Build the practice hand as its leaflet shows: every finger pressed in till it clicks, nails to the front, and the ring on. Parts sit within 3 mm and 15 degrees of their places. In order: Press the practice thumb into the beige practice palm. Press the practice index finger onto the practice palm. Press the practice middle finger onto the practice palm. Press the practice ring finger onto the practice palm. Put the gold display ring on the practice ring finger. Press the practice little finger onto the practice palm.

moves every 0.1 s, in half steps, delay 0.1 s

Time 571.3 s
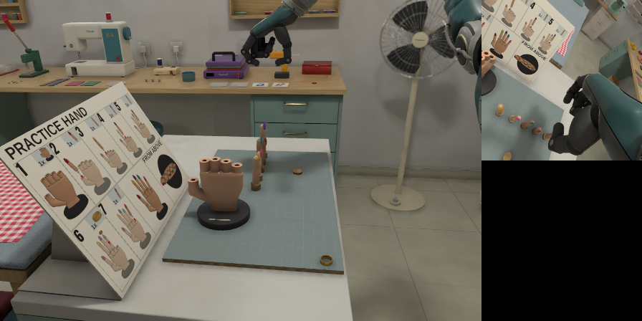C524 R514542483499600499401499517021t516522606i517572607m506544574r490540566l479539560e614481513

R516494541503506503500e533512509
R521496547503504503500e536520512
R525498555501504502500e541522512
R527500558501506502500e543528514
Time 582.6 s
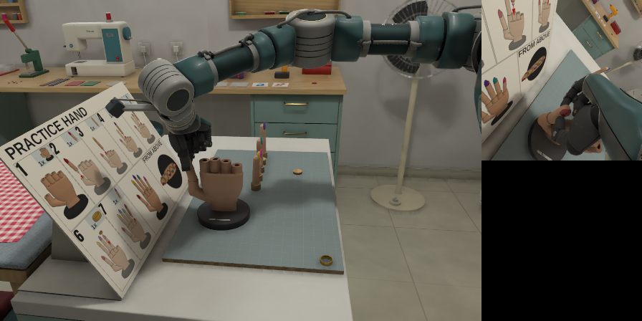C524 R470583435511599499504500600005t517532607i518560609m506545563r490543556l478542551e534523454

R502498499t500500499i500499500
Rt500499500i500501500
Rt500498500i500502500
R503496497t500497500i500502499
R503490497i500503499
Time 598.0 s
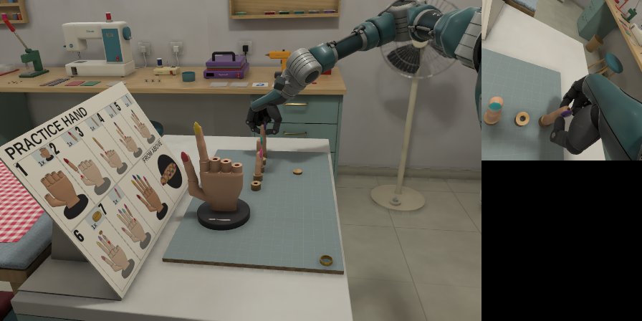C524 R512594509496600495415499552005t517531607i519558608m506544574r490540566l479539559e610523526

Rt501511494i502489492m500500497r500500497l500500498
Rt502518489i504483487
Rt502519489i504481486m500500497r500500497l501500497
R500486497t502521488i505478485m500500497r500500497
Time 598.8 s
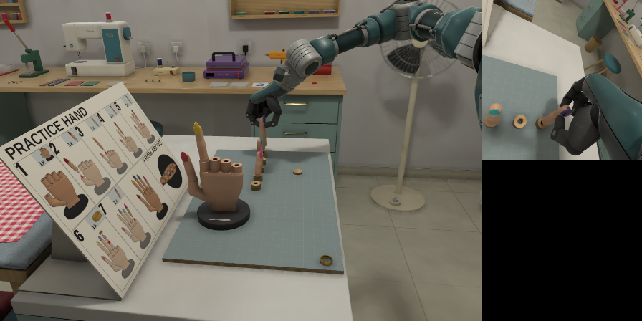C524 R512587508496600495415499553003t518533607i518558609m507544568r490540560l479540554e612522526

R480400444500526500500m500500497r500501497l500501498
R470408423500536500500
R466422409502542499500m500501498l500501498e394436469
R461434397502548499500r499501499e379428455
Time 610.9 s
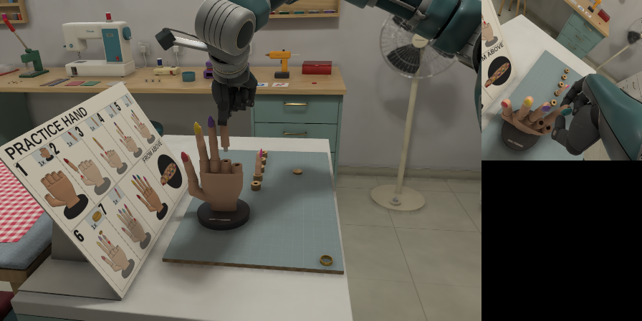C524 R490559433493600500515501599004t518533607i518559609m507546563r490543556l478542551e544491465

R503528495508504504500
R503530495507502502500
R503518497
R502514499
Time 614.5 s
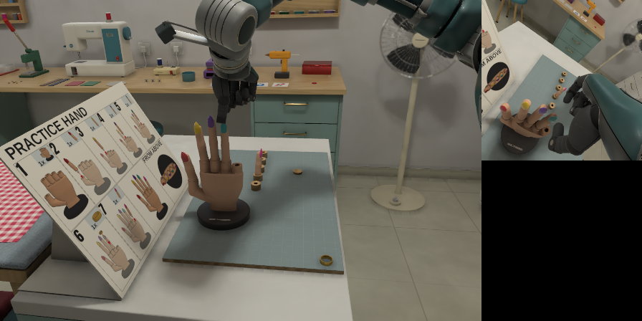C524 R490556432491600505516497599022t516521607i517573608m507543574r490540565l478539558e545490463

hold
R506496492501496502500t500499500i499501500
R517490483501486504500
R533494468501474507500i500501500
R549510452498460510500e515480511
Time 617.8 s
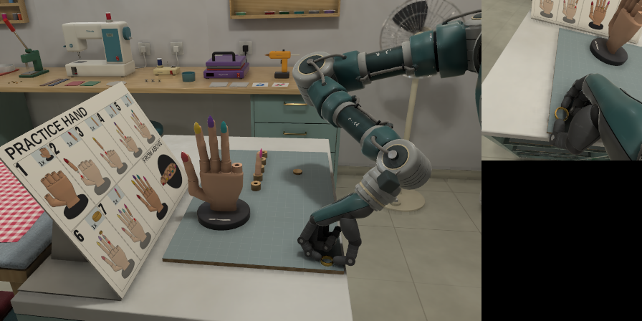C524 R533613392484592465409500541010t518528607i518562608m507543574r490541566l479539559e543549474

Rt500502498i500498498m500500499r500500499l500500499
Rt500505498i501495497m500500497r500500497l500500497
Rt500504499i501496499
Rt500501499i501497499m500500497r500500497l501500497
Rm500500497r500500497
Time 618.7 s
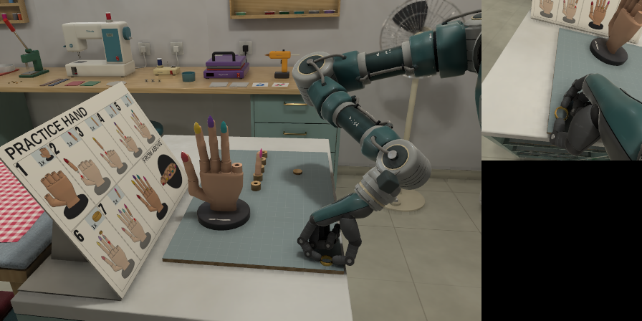C524 R533613392484592465409500541009t518528606i518562608m507544568r490541561l479540554e543549474

R502474499
R503482497
R502492496
hold
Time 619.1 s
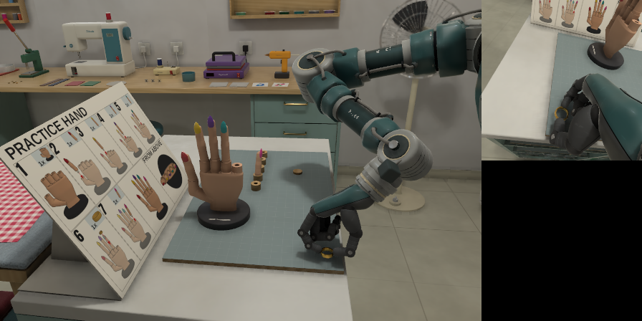C524 R533609392484592465409500541010t518528606i518562608m507544567r490541560l478540554e543547475

hold
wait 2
R502502499
R500502500
hold
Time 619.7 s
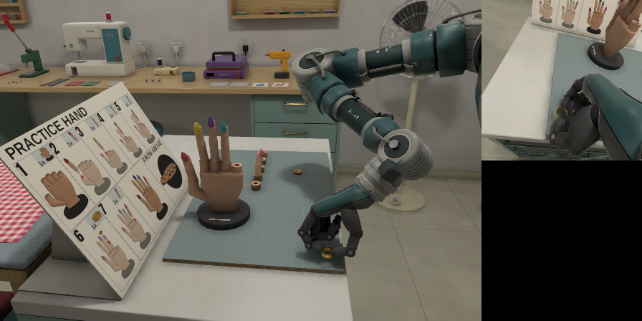C524 R533609392484592465409500541010t518528606i518562608m507544567r490541560l478540554e543547475

hold
hold
R500480500501502502500
R497458503e497476505
R489436509500508500500e495458509
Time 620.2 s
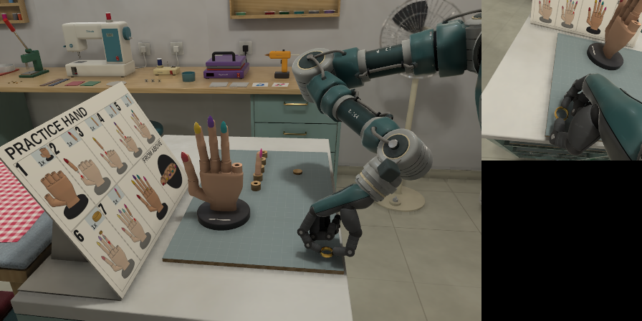C524 R533607392484592465409500541010t518528606i518562608m507544567r490541560l478540554e543547475

R480420519500514500500e498448520
R466410531500520500500e505444527
R456406541500524500500e511442535
R449408548500530500500e514446535
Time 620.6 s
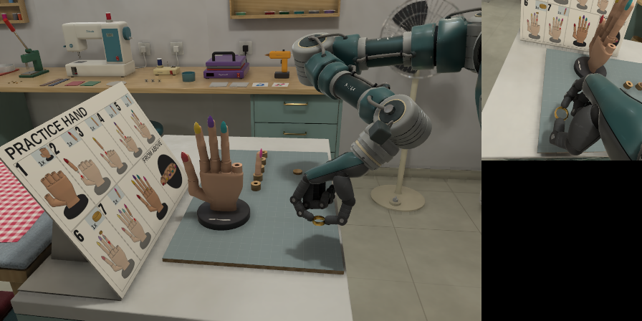C524 R528592396480592466413499549009t518528606i518562608m507544567r490541560l478540554e542537479

R446412550500534500500
R442418556501536502500
R439422558501536502500
R436426561501538502500e515450521
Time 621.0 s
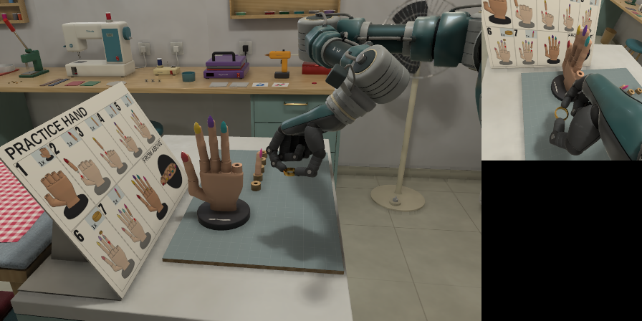C524 R517573407473592471427500568009t518528606i518562608m507544567r490541560l478540554e545527485

R435430562500540500500e516430513
R432436562501540502500e516420507
R430442563501540502500e515432503
R435456562501540502500e510454500
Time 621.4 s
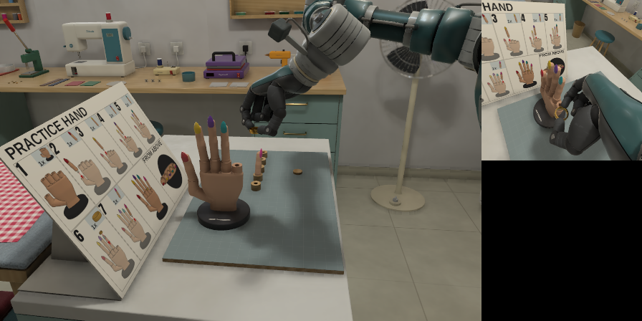C524 R502558421466592480449500586009t518528606i518562608m507544567r490541560l478540554e548513488

R444474554501536502500e505462493
R463502533501524502500e501480494
R483520514e499500498
R497520503500504500500
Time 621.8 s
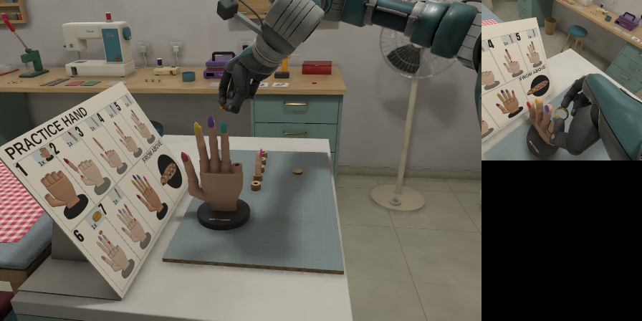C524 R490553432461592489471500596009t518528606i518562608m507544567r490541560l478540554e550505487

R500508500
Rt499500500i500497498
hold
hold
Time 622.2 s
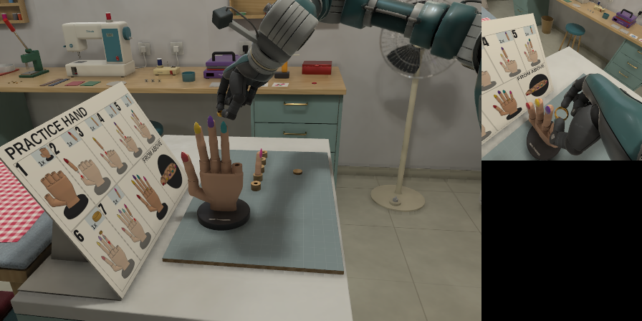C524 R489555433461592489473500596010t517528606i518562608m507544567r490541560l478540554e549506487

hold
R503498497
hold
R502496496
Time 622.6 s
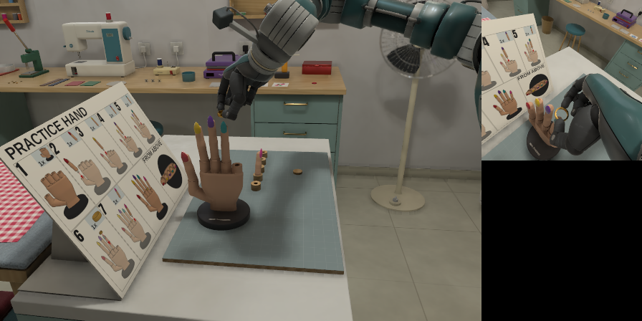C524 R489555433461592489472500596010t517528606i518562607m507544567r490541560l478540554e549506487

hold
hold
hold
R502506499497498500500
R503514500493498498500
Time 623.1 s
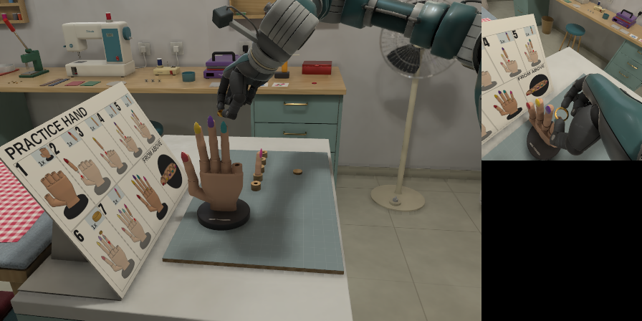C524 R489555432461592489472500596010t517528606i518562607m507544567r490541560l478540554e549506487

R503520500
R502520499
R502524496
R502526496
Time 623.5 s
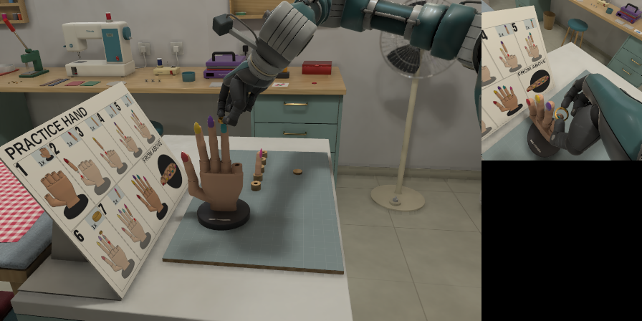C524 R489560433462592486472503596010t517528606i518562607m507544567r490541560l478540554e549509488

R503528497
R502532499
R502538499
R503540497e496516498
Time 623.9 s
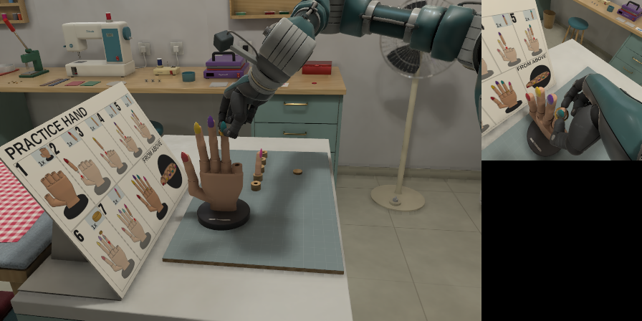C524 R489566433462592486472503596010t517528606i518562607m507544567r490541560l478540554e549512488

R503542497e496516498
R503540497
R503536497
R503532497
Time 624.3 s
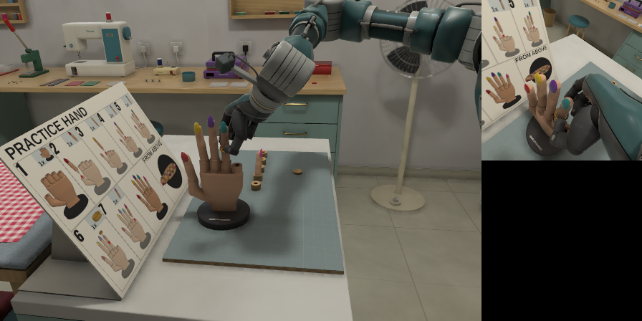C524 R489575433462592486472503596010t517528606i518562607m507544567r490541560l478540554e548516488

R502524496
R503518497
hold
hold
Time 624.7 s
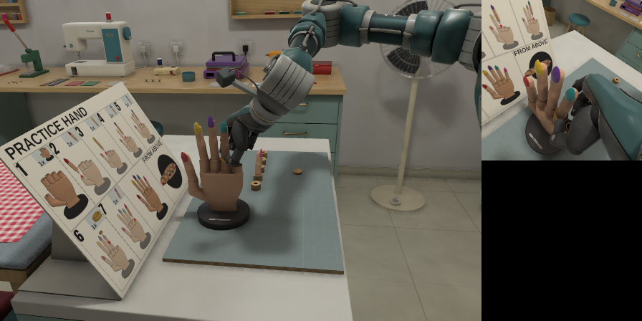C524 R489580433462592486472503596010t517528606i518562607m507544567r490541560l478540554e547519488

hold
Rt500501500i500499500
Rt500500499i500499500
Rt500499500i500501500
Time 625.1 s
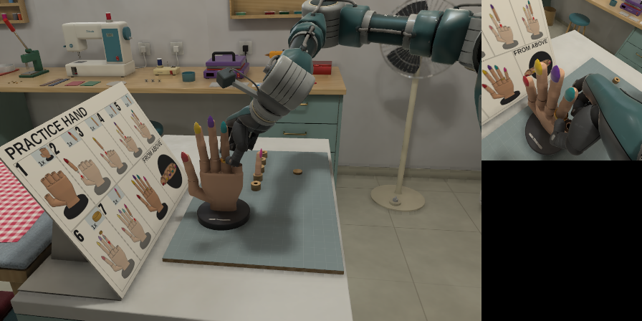C524 R489580433462592486472503596010t517528607i518562608m507544567r490541560l478540554e547519488

Rt500498500i500502500
R500500497t500497500i500503499
Rt499496500i499503500
Rt499494500i499508500m500500503r500500502l500500502
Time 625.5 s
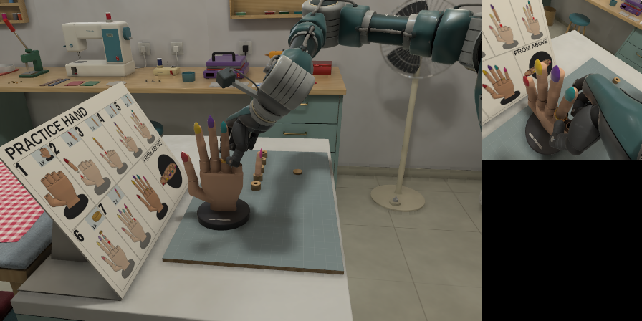C524 R489580433462592486472503596014t517525606i518565607m507544567r490541560l478540554e547519488

Rt500497500m500500505r500500503
Rm500500505
Rm499500504r500500502l500500502
R503498497i500501500r500500502
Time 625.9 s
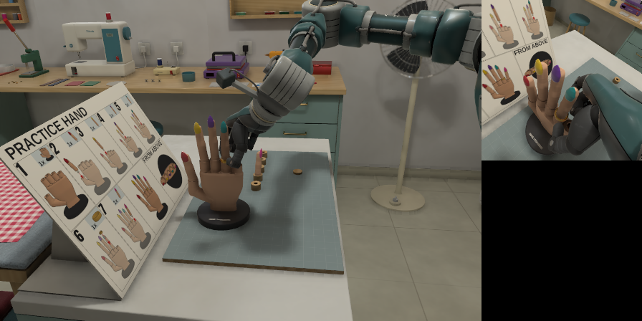C524 R489580433462592486472503596021t517521606i517572607m506543572r490541563l478540556e547520488

R504498499r500500502l500500502
R511496501m500500501
R521492503r500499501
R534486506r500499501l501499501
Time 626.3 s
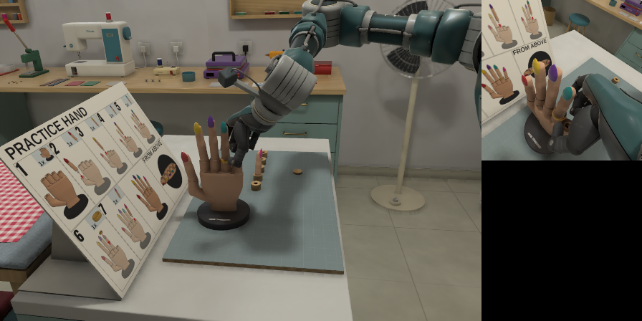C524 R490579433462592486472503596022t517521606i517573607m506543574r490541565l478540558e547519488

R543478508e518482522
R538480508
R521488503
hold
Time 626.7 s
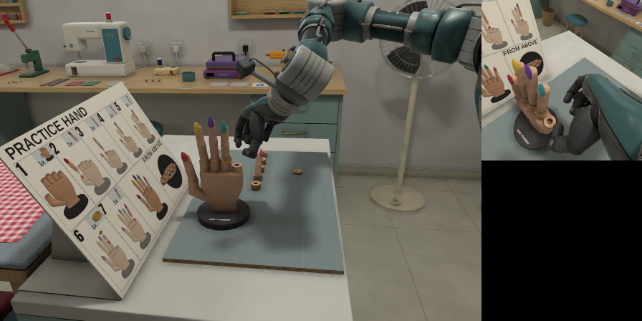C524 R498576435462591486472503596022t517521606i517573607m506543574r490540566l479539559e550517492

R500500497
hold
hold
R506502513502492499500
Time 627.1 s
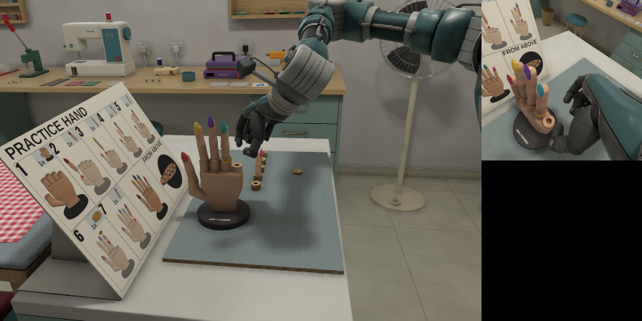C524 R498576435462592486472503596022t517521606i517573607m506543574r490540566l479539559e551517492

R510504531502480496500
R515506555503470495500
R520510571505462493500
R522514583506454492500e603500583
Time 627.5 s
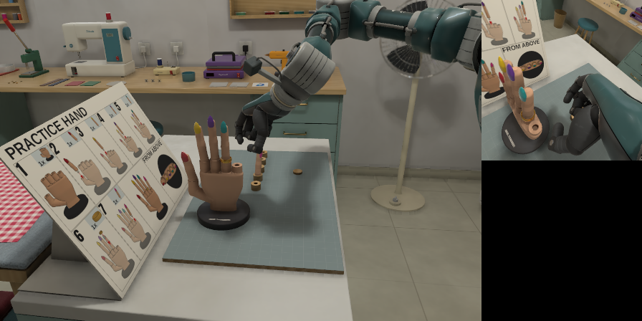C524 R500577444468593482457502590022t517521606i517573607m506543574r490540566l479539559e557517500

R524516589508448491500
R524518592509446492500
R524522592511448494500
R522526580511454494500e605516542
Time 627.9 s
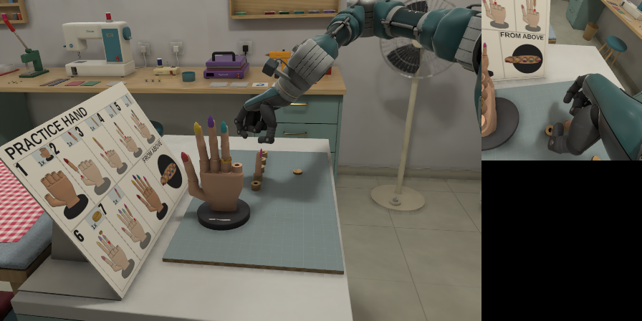C524 R504581463481596478427501569022t517521606i517573607m506543574r490540566l479539559e580518517

R518528566509462495500e583512528
R511528538506476498500
R506528516503490500500
R503520500
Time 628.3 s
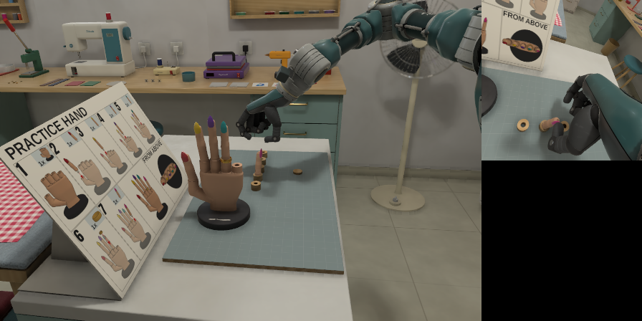C524 R507587475488597479413500550022t517521606i517573607m506543574r490540566l479539559e597521524

R503508497500500500500
hold
hold
R502518499t500503500i500497500
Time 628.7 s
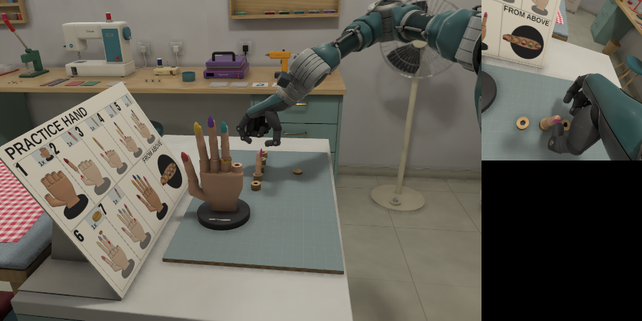C524 R507589475488597479413500549022t517521606i517573607m506543574r490540566l479539559e597522524

R500538497t500505500i500495500
R500550497
R502548499i501495500
R504536499i501495500
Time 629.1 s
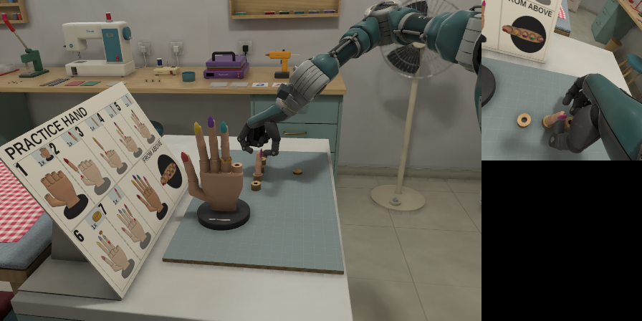C524 R507597475488597479413500550015t517526606i517568607m506543574r490540566l479539559e596525524

R503522497t501502500i501495500
Rt501503500i500495500
Rt500503500i500495500
Rt500503500i500495500
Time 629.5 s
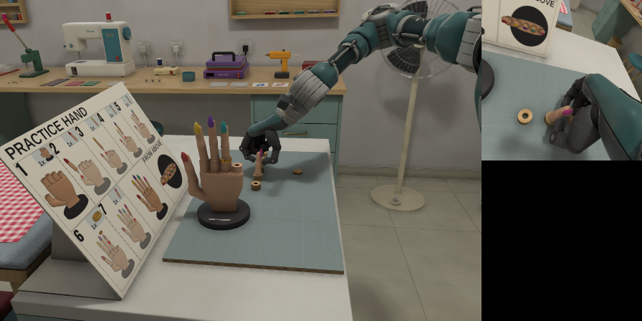C524 R507601475488597479413500550008t517529606i518561608m506543574r490540566l479539559e594527523

Rt500503500i501495500
Rt500504500i500495500
Rt500499500i500499500
Rt501507496i501493495m500500499r500500499l500500499
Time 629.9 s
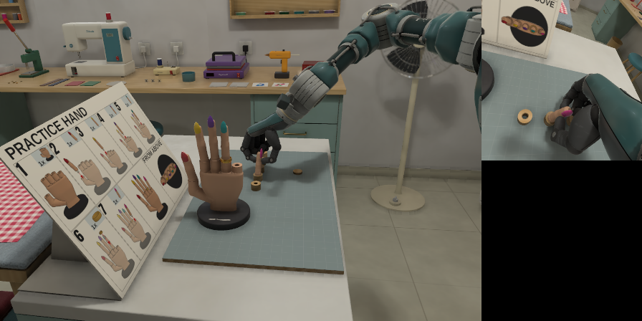C524 R507601475488597479413500550004t517531607i518558609m506543574r490540566l479539559e594526523

Rt502515492i503486490m500500497r500500497l500500497
Rt502520488i504482487m500500497
R503488497t502517490i504483488m500500497r500500497l501501497
R502476496t502514493i503484491m500500497r500500497e502486499
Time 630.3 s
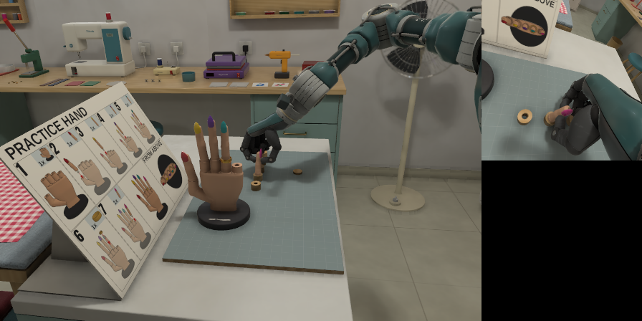C524 R507601475488597479413500550003t518533606i519558608m506543571r490540563l479539556e594527523

R499458483500510500500t501509495i502488493m500500497l501501498
R493446467500524500500i502489494m500500497r500500497l500500498
R487436443500540500500t500510495i502488493m500500497l500500498
R482432429502554499500t500512493i503486491m500500497r500501497l500500498
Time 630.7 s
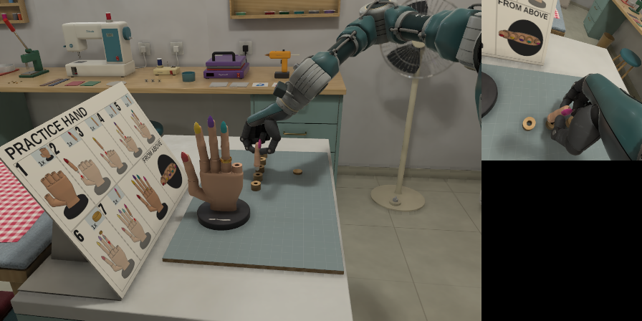C524 R506592471486597481420500559003t518533606i518558609m506543567r490540560l479540554e592523523

R480432420502562499500t501514492i504484489m500500497l500501498e378464438
R481434417502564499500t502516491i504482488m500501498r500501498e376460423
R481436417501562502500t502518489i505481486m500501498r500501499l500501499e383462410
R481438417500562500500t502520488i505479485
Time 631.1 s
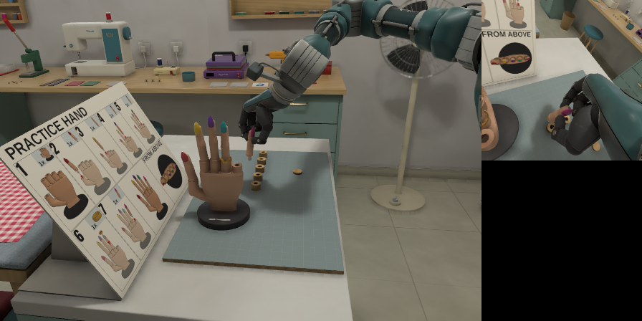C524 R502578455480597489452500588003t518533606i518558609m506544564r490541557l478541552e569517510

R481442417502562499500m500501499r499501499e406464396
R482448419502562499500r499501499e420444385
R483456426502556499500i505479484r499501499e441434388
R486466436500548500500e461444403
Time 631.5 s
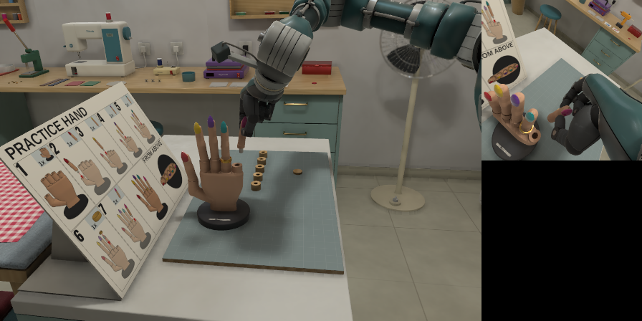C524 R498567439477597499494500600003t518533607i518558609m506545563r490542556l478542551e549508488

R491488458500532500500e478466433
R498508478500518500500e487488462
R501512492e493500485
Rt501516490i504482487r500501499l500500499e498500494
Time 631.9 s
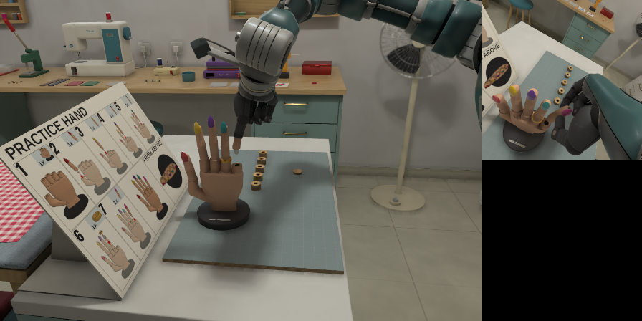C524 R497565432477597504515500599003t518533607i518558609m506545563r489542556l478542551e544500472

Rt501512494i503486491m500501499l500501499
Rt500508496i502489493
R502502499
R502514499503496500500m500499500l500499500e497494490
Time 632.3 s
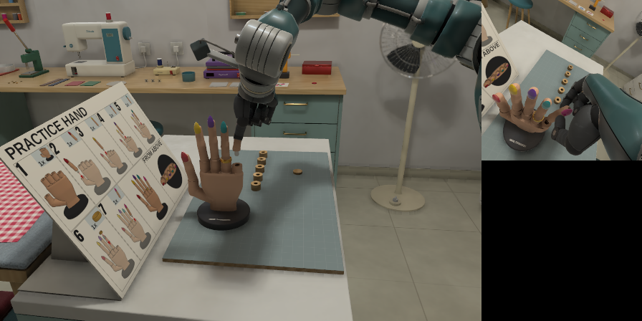C524 R497566431477597504515500599004t518533607i518558609m506546562r490543555l478543550e544499472

R503528497508494501500e496488480
R502526496e495494481
R503518497503498500500
R503514500
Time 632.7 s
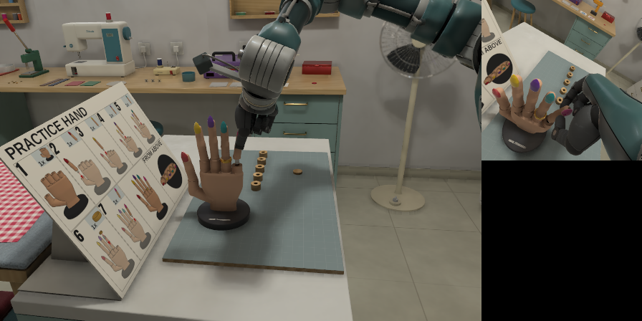C524 R497571431477597507512496599003t517533607i518558609m506545562r490543555l477542550e543498469

R503514500
hold
hold
hold
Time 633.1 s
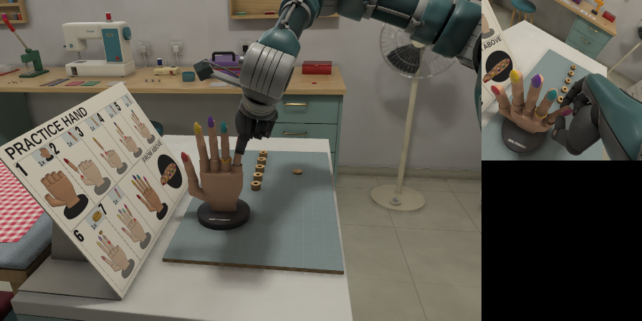C524 R497573432477597507512496599003t517533607i518558609m506545562r490543555l477542550e542499469

R502508496
R502516496
R502522499
R503526497t501509495i503487492m500500501l501500501
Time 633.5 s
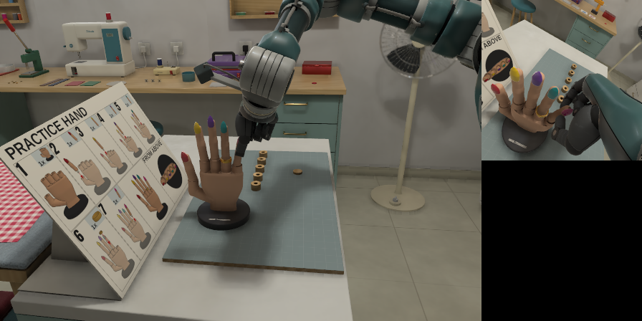C524 R497574432476597507512496599003t517533606i518558608m506545562r490543555l477542550e542500469

Rt501511494i503485491r500500501
Rt501514493
R500510497t502516492i504482490
R500500497t501518490i503480488
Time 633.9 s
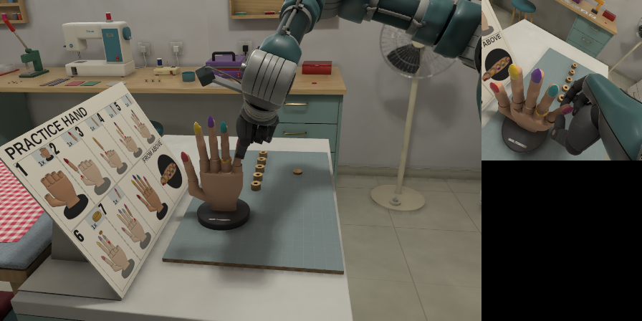C524 R497575432476597507513496599004t519533606i519559607m506545563r490543556l478542551e542501469

R500494497t502520489i504479487
R502490499t502520488
R500490497i504479485
hold
